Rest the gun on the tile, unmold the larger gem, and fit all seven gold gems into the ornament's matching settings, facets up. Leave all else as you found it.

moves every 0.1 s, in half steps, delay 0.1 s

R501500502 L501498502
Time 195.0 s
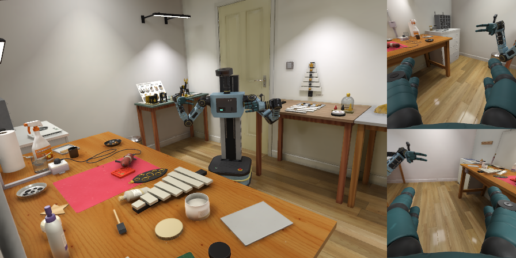C516 R477597774546508412412491453112t519434631i519566631m481566631r481434631e474661849 L593599690402507518518503598112t519566631i519434631m481434631r481566631e658638743

R501498502
R501492502e500492500 L501492502e500492500
R500482502e500484500 L500484502e498484500
R500474502e500474500 L500472502e498472500
R501464502e500464500 L500464502e498464500
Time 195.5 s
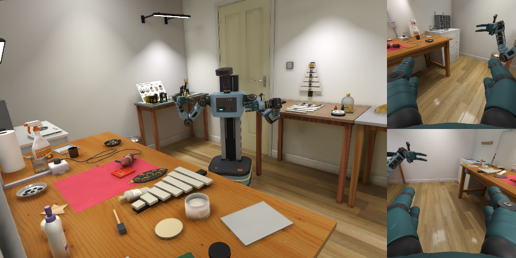C516 R477596774546508412412492453112t519434631i519566631m481566631r481434631e474660849 L593598690402507518518503598112t519566631i519434631m481434631r481566631e658637743

R501456502e500456500 L501454502e500454500
R502446500e498448500 L501446502e500448500
R502438500e494442499 L501438502e499442498
R500432502e490438498 L501434502e497440495
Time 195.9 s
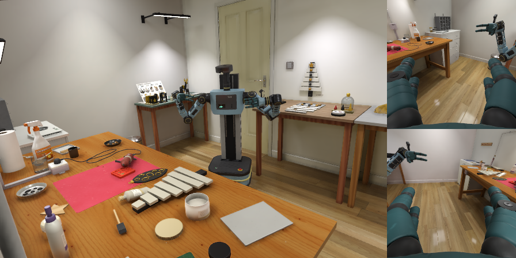C516 R477588774546508412412492453112t519434631i519566631m481566631r481434631e474653848 L593590690402507518518503598112t519566631i519434631m481434631r481566631e658630743

R500438502e494440499 L502438500e499442498
R500440502e496442499 L501440502e499442498
R501444502e500444500 L500442502e498444500
R501444502e500444500 L500442502e498444500
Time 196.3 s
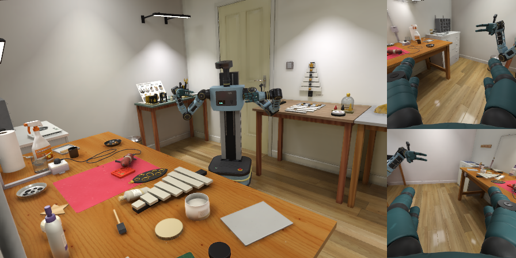C516 R477578774546508412412492453112t519434631i519566631m481566631r481434631e473643848 L593580690402507518518503598112t519566631i519434631m481434631r481566631e658620742

R501444502e500444500 L500444502e498444500
R501442502e500444500 L501444502e500444500
R501444502e502446500 L501446502e500444500
R501444502e500444500 L501444502e500444500
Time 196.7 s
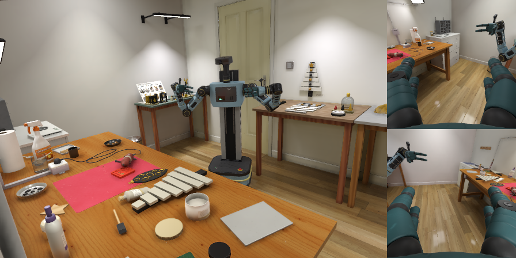C516 R477568774546508412412492453112t519434631i519566631m481566631r481434631e473633848 L593570690402507518518503598112t519566631i519434631m481434631r481566631e658611742

R501446502e502446500 L501446502e500446500
R501444502e498444500 L501442502e499444498
R501444502e498446500 L501444502e498446500
R501446502e500446500 L501444502e498446500
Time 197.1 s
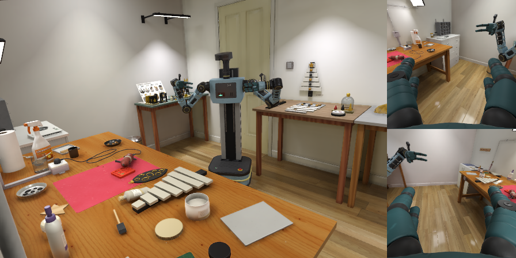C516 R477559774546508412412492453112t519434631i519566631m481566631r481434631e473624848 L593561690402507518518503598112t519566631i519434631m481434631r481566631e658602742

R500448502e502448500 L500448502e500446500
R500446502e500446500 L500444502e500444500
R500446502e500446500 L501446502e500446500
R501446502e500446500 L501446502e498446500
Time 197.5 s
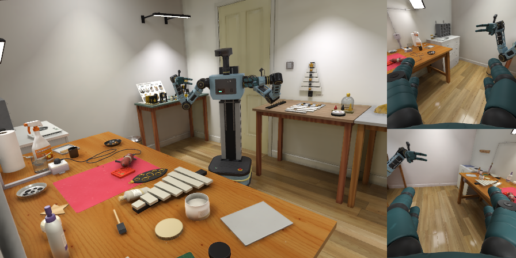C516 R477550774546508412412492453112t519434631i519566631m481566631r481434631e473615848 L593552690402507518518503598112t519566631i519434631m481434631r481566631e658593742

R501444502e500446500 L501446502e498446500
R501444502e498444500 L501444502e498444500
R501446502e500446500 L501444502e498446500
R501446502e500446500 L501446502e498446500
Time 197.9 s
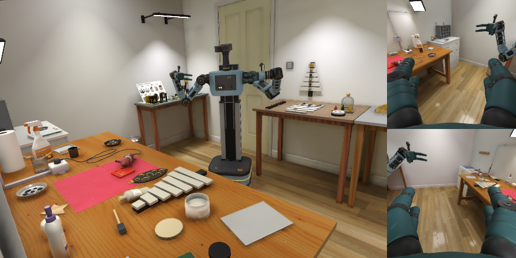C516 R477541774546508412412492453112t519434631i519566631m481566631r481434631e473606848 L593543690402507518518503598112t519566631i519434631m481434631r481566631e658584742

R501446502e500446500 L501446502e500446500
R501446502e500446500 L501446502e500446500
R501444502e498446500 L501444502e500444500
R501444502e498446500 L500444502e499444498
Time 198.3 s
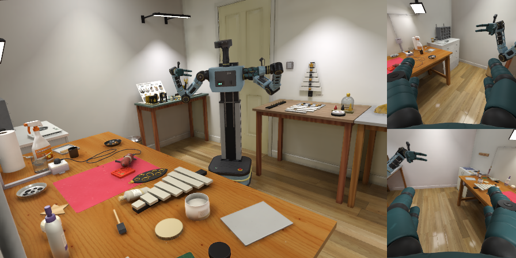C516 R477532774546508412412492453112t519434631i519566631m481566631r481434631e473597848 L593534690402507518518503598112t519566631i519434631m481434631r481566631e658575742

R501446502e500446500 L500446502e498446500
R501446502e500446500 L501446502e498446500
R501446502e500446500 L501446502e498446500
R501446502e500446500 L501446502e498446500
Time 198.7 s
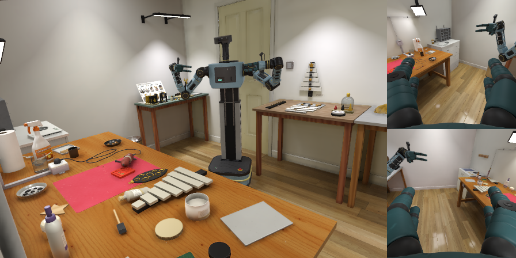C516 R477523774546508412412492453112t519434631i519566631m481566631r481434631e473588848 L593525690402507518518503598112t519566631i519434631m481434631r481566631e658566742

R501450502e504448501 L501450502e500448500
R500456502e510454502 L501456502e500450502
R500466502e510462501 L501464502e501460502
R501474502e506472501 L501474502e500470502
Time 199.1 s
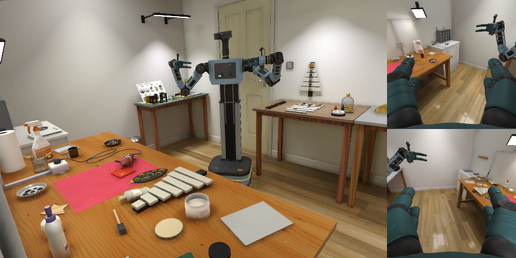C516 R477515774546508412412492453112t519434631i519566631m481566631r481434631e473580848 L593518689402507518518503598112t519566631i519434631m481434631r481566631e658557742

L501484502
hold
hold
hold
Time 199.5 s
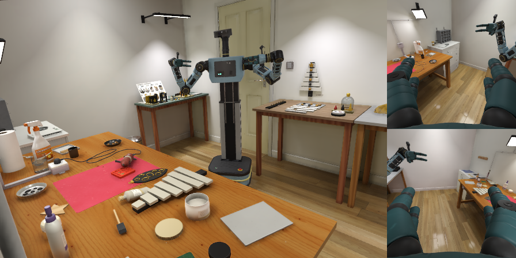C516 R477513774546508412412492453112t519434631i519566631m481566631r481434631e475577849 L593515689402507518518503598112t519566631i519434631m481434631r481566631e659553743

hold
B501500500
B504500499
B509500498
B513500497
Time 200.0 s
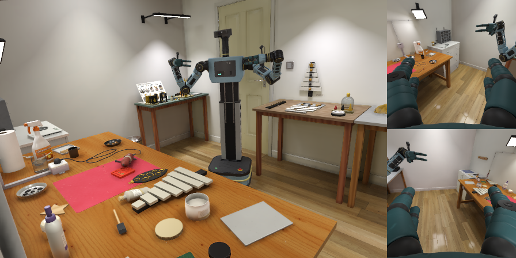C516 R477513773546508412412491453112t519434631i519566631m481566631r481434631e474576848 L593515689402507518518503598112t519566631i519434631m481434631r481566631e658553742

B517500496
B521500496
B525500495
B529500494
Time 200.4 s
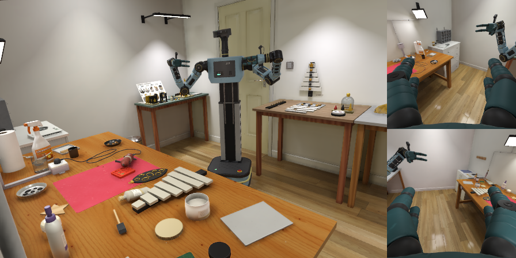C516 R473513767545508411412492454112t519434631i519566631m481566631r481434631e472576843 L589515681402507519519503598112t519566631i519434631m481434631r481566631e655553735

B533500493
B536501492
B539501492
B542500491
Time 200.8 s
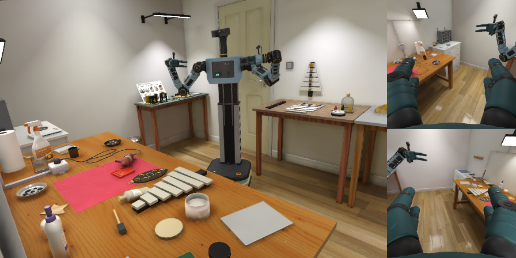C516 R468513755543508410411492456112t519434631i519566631m481566631r481434631e468576832 L581515667402507521521503598112t519566631i519434631m481434631r481566631e649553720

B546500490
B549500490
B551500489
B553500489
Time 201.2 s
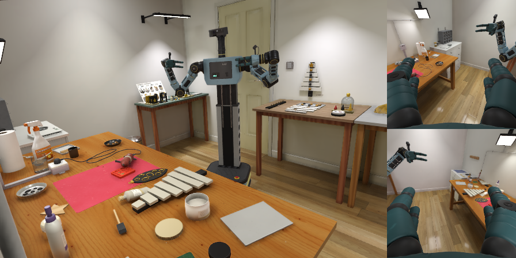C516 R460513739541508409409491459112t519434631i519566631m481566631r481434631e463576816 L570515648403507524524503597112t519566631i519434631m481434631r481566631e640553699

B556500488
R501498502 B558500488
B560500487
B561500487
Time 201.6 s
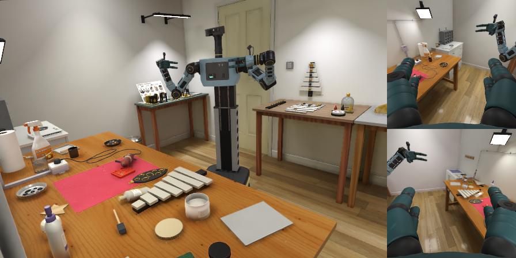C516 R449513721537508408408491462112t519434631i519566631m481566631r481434631e455576798 L557515625404507527527503596112t519566631i519434631m481434631r481566631e628553675

B562500487
B563500487
B564500486
B565499486
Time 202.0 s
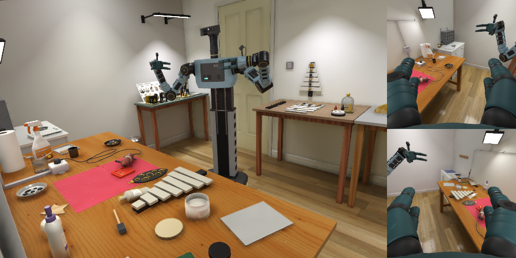C516 R438513703534508406407492465112t519434631i519566631m481566631r481434631e445576777 L542515604405507531531503595112t519566631i519434631m481434631r481566631e614553648

B565499486
B565500486
B564500486
B563500487
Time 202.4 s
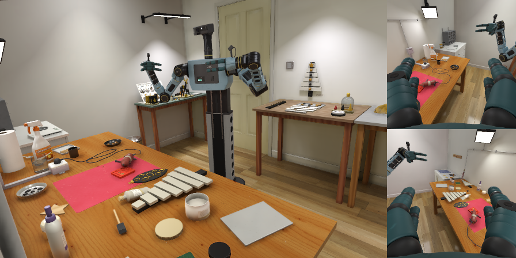C516 R422513680530508405405492470112t519434631i519566631m481566631r481434631e435576757 L521515576407507535535503594112t519566631i519434631m481434631r481566631e597553620

B562500487
B562500487
B560500487
L500500502 B558500488
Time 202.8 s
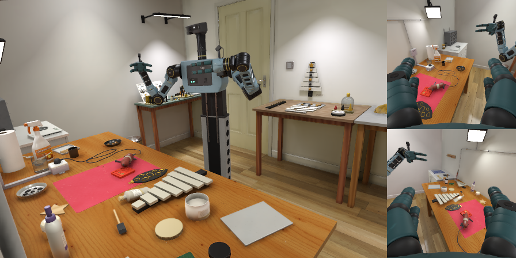C516 R408513661526508404404491473112t519434631i519566631m481566631r481434631e423576737 L503515553408507539539503592112t519566631i519434631m481434631r481566631e581553594

B556500488
B555500488
B552500489
B549500490
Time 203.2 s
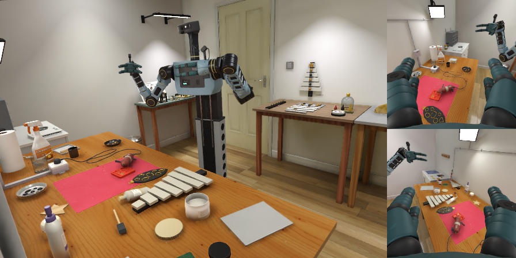C516 R395513644522508403403491477112t519434631i519566631m481566631r481434631e413576719 L486515533410507542542503591112t519566631i519434631m481434631r481566631e565553571

B546500490
B543500491
B540500491
B537500492
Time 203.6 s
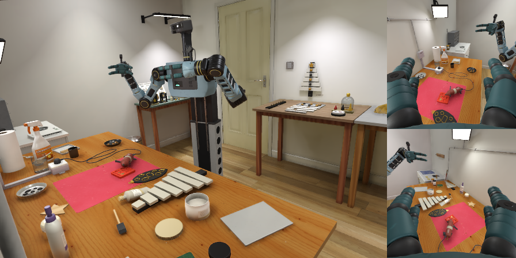C516 R384513631520508402402492480112t519434631i519566631m481566631r481434631e403576705 L472515517411507544545503589112t519566631i519434631m481434631r481566631e551553552

B534500493
B530501494
B526501495
B521500495
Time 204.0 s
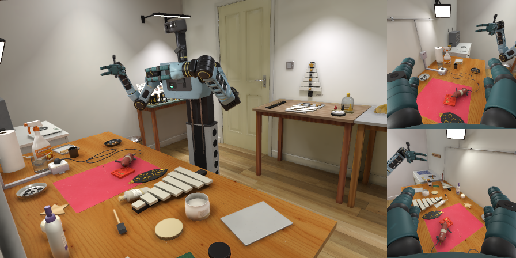C516 R375513621518508402402492482112t519434631i519566631m481566631r481434631e396576695 L461515506412507546547503588112t519566631i519434631m481434631r481566631e540553539

B517500496
B514500497
B510500498
B506500499
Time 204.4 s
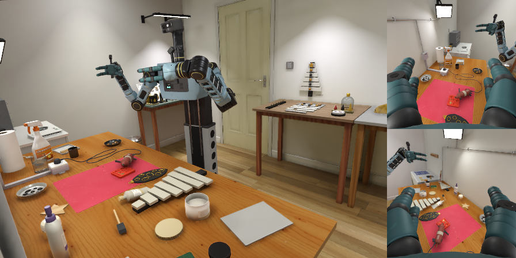C516 R371513617517508402402491483112t519434631i519566631m481566631r481434631e392576689 L456515501412507547548503588112t519566631i519434631m481434631r481566631e535553532

hold
hold
hold
hold
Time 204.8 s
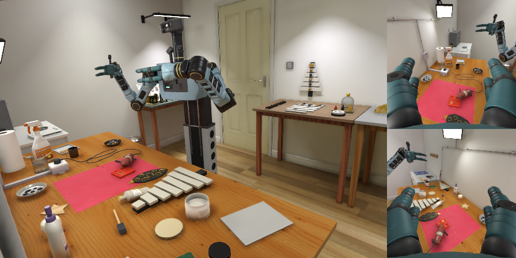C516 R371513616517508402402491483112t519434631i519566631m481566631r481434631e391576688 L455515500412507547548503588112t519566631i519434631m481434631r481566631e534553530

hold
hold
R502498500499500498500
R507498498499496489500
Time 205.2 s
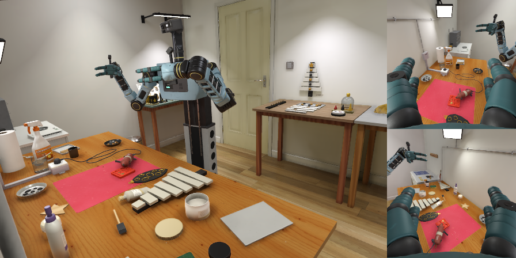C516 R370513616517508402402492483112t519434631i519566631m481566631r481434631e391576688 L455515500412507547548503588112t519566631i519434631m481434631r481566631e533553530

R515496491498490475500
R521494483497484454500
R525490475498478434500e502498507
R529488468499472413500e505498512
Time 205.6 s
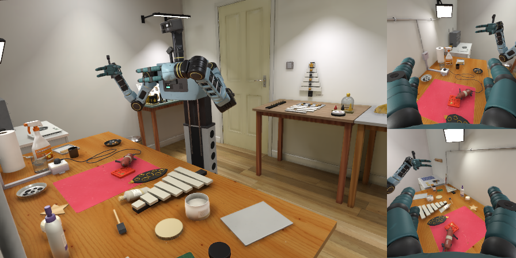C516 R373512614523504403403508477112t519434631i519566631m481566631r481434631e391577688 L455515500412507547548503588112t519566631i519434631m481434631r481566631e533553530

R530486464502464393500e507498514
R528484464508458372500e508500510
R520486462515450353500e510500511
R507490458522442332500e512500511
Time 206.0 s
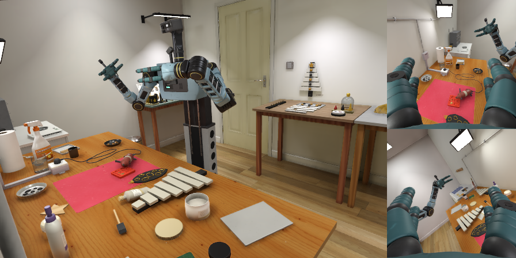C516 R378509608540486410433563460112t519434631i519566631m481566631r481434631e392576690 L455515500412507547548503588112t519566631i519434631m481434631r481566631e533553530

R490500452530436316500
R468516446539428299500
R450540438544422286500
R434572427549416275500
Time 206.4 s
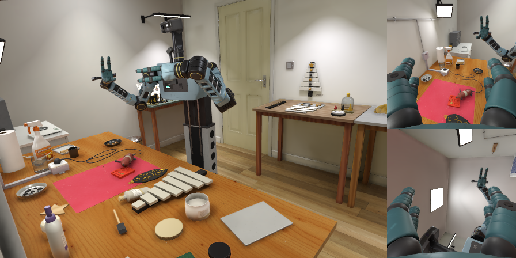C516 R376509600540455420538587470112t519434631i519566631m481566631r481434631e394576692 L455515500412507547548503588112t519566631i519434631m481434631r481566631e533553530

R426614419550414263500e518498519
R427662413550414255500e520498519
R442712413548420246500e524498520
R469758420545428243500e523496522
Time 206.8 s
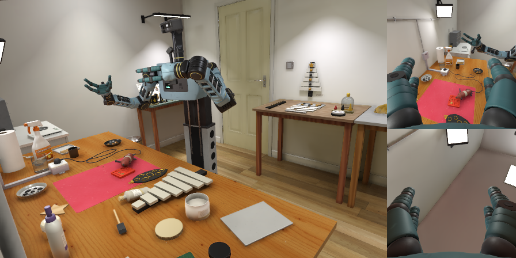C516 R363528586506444417595477523112t519434631i519566631m481566631r481434631e397576695 L455515500412507547548503588112t519566631i519434631m481434631r481566631e533553530

R504796435544444239500e523494524
R542818455546464239500e524498520
R573800473552488257500
R585736482553506299500
